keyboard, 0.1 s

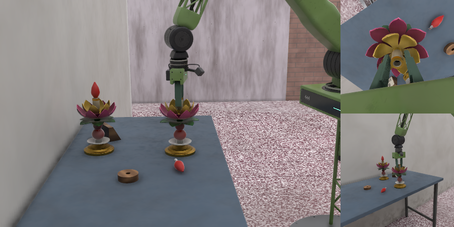R 26 392 1566, 0 100 0, -17 0 -99, 34. Base. Camera 1333, -1 26 97, 100 2 0

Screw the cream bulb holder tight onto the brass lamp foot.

> q2 x12
